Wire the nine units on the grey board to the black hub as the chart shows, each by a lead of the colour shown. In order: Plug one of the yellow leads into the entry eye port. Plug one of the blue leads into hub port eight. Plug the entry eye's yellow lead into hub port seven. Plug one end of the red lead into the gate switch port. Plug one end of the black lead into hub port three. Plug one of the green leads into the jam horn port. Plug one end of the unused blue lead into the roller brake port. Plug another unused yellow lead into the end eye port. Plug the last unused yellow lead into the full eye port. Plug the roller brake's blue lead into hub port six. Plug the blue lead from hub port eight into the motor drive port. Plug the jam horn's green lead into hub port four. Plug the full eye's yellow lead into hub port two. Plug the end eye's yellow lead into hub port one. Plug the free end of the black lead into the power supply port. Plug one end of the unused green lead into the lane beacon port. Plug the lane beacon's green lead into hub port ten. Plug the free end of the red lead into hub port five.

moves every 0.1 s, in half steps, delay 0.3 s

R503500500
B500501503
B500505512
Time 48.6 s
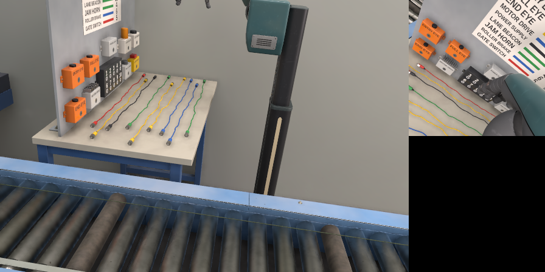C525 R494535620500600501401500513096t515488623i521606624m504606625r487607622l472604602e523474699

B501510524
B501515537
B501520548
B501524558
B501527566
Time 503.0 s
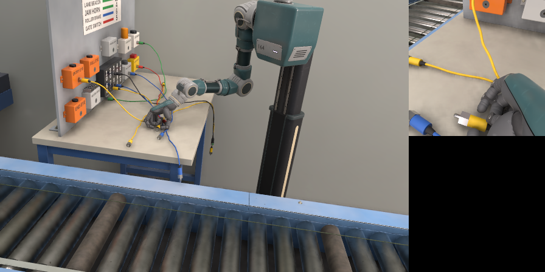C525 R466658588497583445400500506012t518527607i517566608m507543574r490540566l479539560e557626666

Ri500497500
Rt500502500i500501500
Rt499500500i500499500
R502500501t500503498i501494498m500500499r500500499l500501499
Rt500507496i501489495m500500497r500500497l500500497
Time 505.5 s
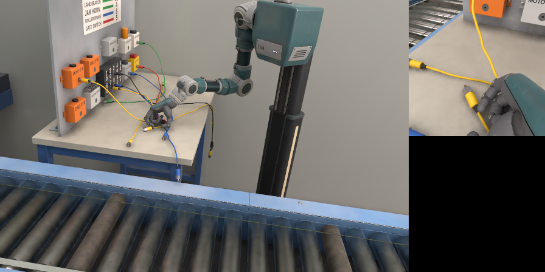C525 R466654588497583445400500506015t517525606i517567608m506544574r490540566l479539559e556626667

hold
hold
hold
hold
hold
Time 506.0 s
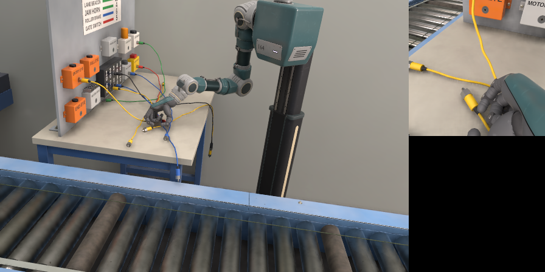C525 R466654588497583445400500506013t517527606i517567608m506544574r490540566l479539559e556626667

hold
hold
hold
R496500495500516500500e504504488
R490502493500532500500e506508472
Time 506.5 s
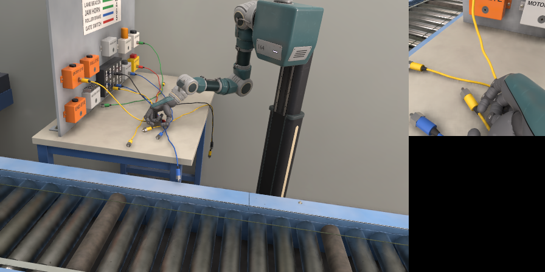C525 R466654588497583445400500506013t517527606i517567608m506544574r490540566l479539559e556626667

R487504490502540501500e504510465
R487504490502540501500e497510465
R486504489502540501500e491508466
R486502489499540502500e483508467
R486504489500540500500e476506469
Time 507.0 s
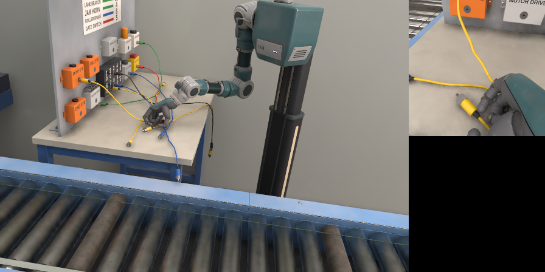C525 R463655586484583447405500530013t517527606i517567608m506544574r490540566l479539559e557628660

R486504489500540500500e469506469
R487504487502538501500e463504469
R488504489502536501500e461502472
R492506494500524500500e467498487
R498510499e478498503
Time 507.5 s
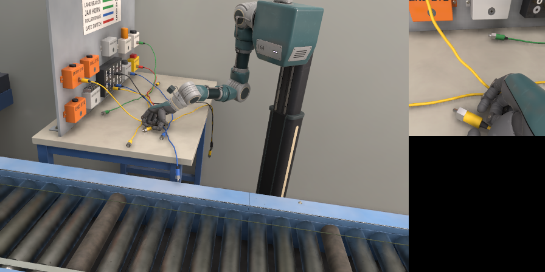C525 R458656584466583456421500561013t517527606i517567608m506544574r490540566l479539559e550629652

Re490498510
hold
hold
R502502497
hold
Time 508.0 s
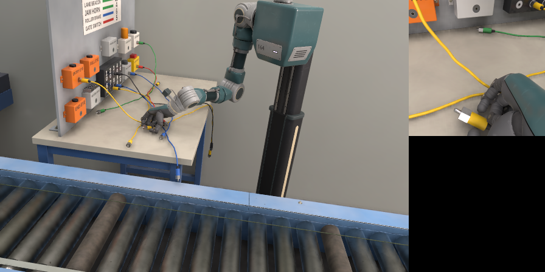C525 R457658584462583460428500569013t517527606i517567608m506544574r490540566l479539559e545629651

hold
hold
hold
hold
Rm500500501
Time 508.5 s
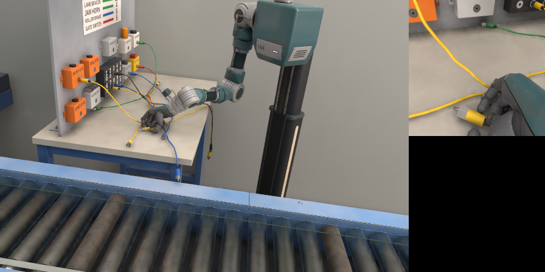C525 R457658583462583460428500569013t517527606i517567608m506544574r490540566l479539559e545629651

Ri500499500
R504500498t500504500i500495500
R505498496t500505500e490500507
R505498496i500495500e488498509
Ri500495500e492498507
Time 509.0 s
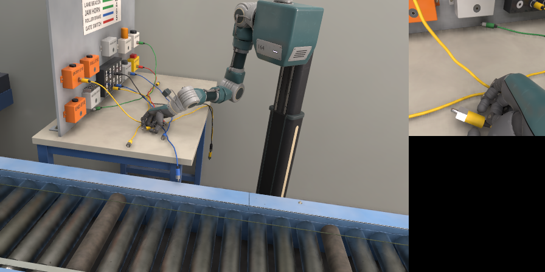C525 R457658583462583460428500569012t517528606i517566608m506543574r490540566l479539559e545629650

Ri501495500
Rt500502500i501495500
Rt501501499i501497498
Rt501507497i501492496m500500497r500501498l500500498
Rt501512494i502488493r500500497
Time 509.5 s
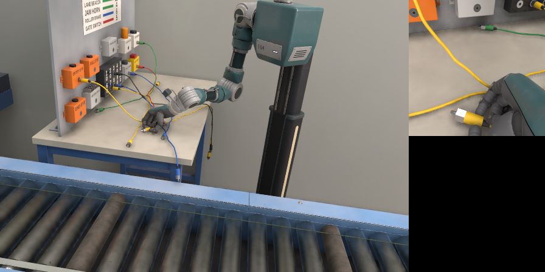C525 R457658583462583460428501569004t517532607i518559609m506543574r490540566l479539559e543629652

Rt501512494m500500497r500500497l501500497
Ri502489494m500500497r500500497
Rm500500497r500500497l501501498
Rm500500497r500500497l500500498
Ri502488494m500500497r500500497l500500498
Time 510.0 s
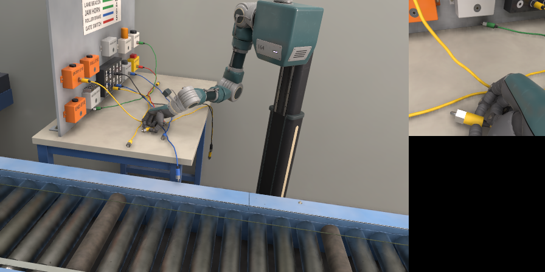C525 R457658583462583460428500569002t517534606i518557607m506543571r490540563l479539556e544629652

hold
Rt502511495m500500497r500501497l500501498
hold
R503498500t502512494m500500497l500501498
hold
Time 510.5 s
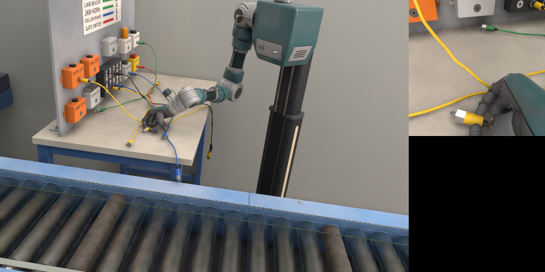C525 R457658583462583460428500569002t517534606i518557608m506543566r490540559l479540553e544629652

Rt501512494m500501498r500501499l500501499
hold
hold
R503496500m500501500r499501499
R500482500t503520488i504481487m500500501r499501500e481498508
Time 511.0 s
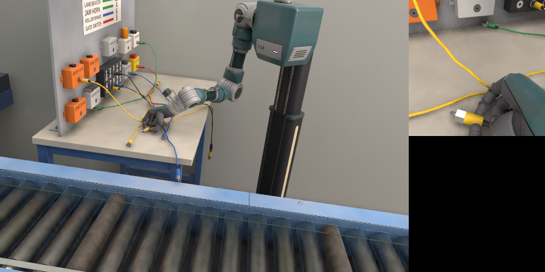C525 R457658583462583460428500569002t517534606i518557608m506544563r490542557l478541551e544629652

R498466499500502500500t505528480i507473478e466494512
R492448497494512498500t505530478i507472476e458494498
R486438495488522493500t505530477e456494482
R482432491483526489500m500501499r500501499e458496463
R478432493481528488500e454492458
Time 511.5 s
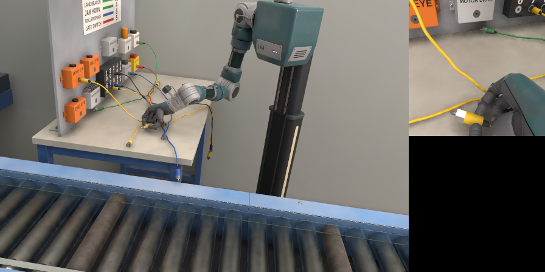C525 R456652583461583460430502572001t517535606i518557608m506544564r490542557l478542551e538628653

R472436491481530488500t505529478e448488456
R463440489483530489500e450486447
R457446484483528489500e457486434
R453452479482528491500i508470475e461482430
R446464479482530491500e459478431
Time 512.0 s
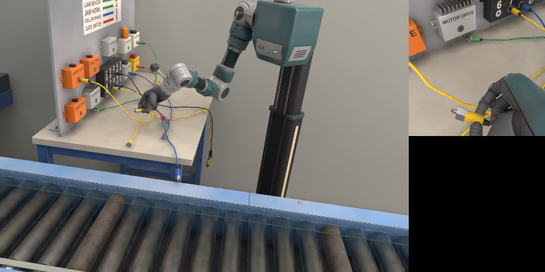C525 R449635581458580457452521585001t518537605i518559608m506545563r490543556l478542551e526625642

R441478478482530491500e461474435
R440500477480528493500t503526480i508468474e468474443
R441518478479528491500e475476451
R445532483479528491500
R447536487479528491500
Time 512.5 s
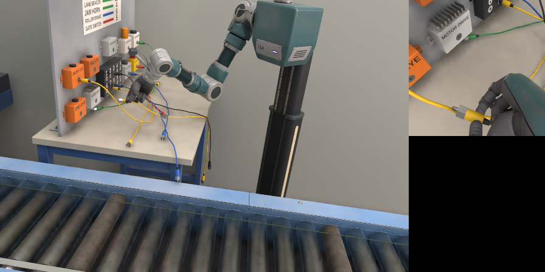C525 R434628575454576455477539589000t518538605i518560608m506545563r490543556l478542551e517620625

R446538492479526491500
R442536496478526493500
R439534501479526494500t505527478i508469475
R440532502482524494500
R452524504488514496500
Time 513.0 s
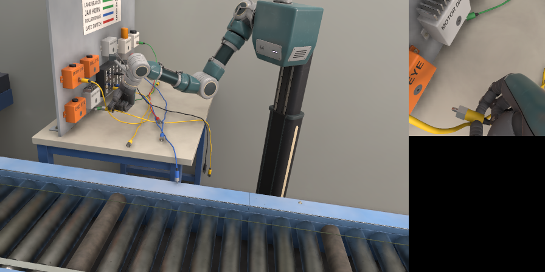C525 R418637572448571452502557582000t518538605i518560608m506545563r490543556l478542551e511614615

R469514504
R485506503
R492502501
hold
hold
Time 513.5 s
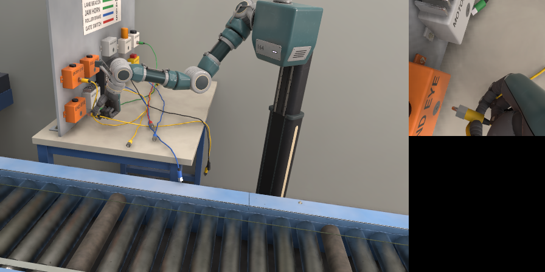C525 R406643573445568451512564576000t519538605i518560608m506545563r490543556l478542551e504608613

hold
hold
hold
hold
hold
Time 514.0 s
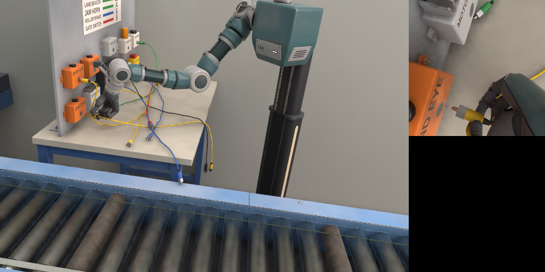C525 R406643573445568451512564576000t519538605i518560608m506545563r490543556l478542551e504608613

hold
hold
hold
hold
R491496498500490500500
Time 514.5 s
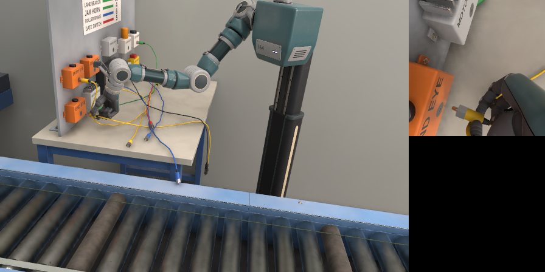C525 R406643573445568451512564576000t519538605i518560608m506545563r490543556l478542551e504608613

R482492497498482499500
R486492499498484499500
hold
hold
hold
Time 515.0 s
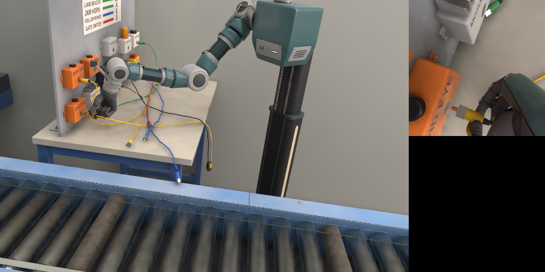C525 R403642573450568446506564576000t519538605i518560608m506545563r490543556l478542551e501606613

hold
hold
hold
hold
hold
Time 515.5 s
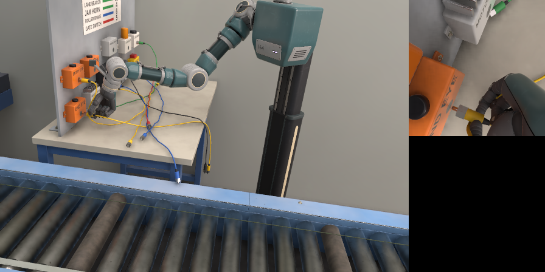C525 R403642573451568446505565576000t519538605i518560608m506545563r490543556l478542551e501606614

hold
hold
hold
hold
R498500499
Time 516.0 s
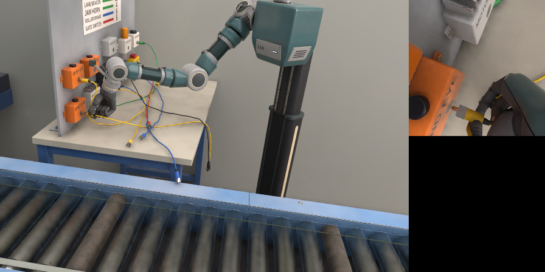C525 R403642573451568446505565576000t519538605i518560608m506545563r490543556l478542551e501606614

R494500501
R492500501
R492498501
R492498501502500501500
R489498502
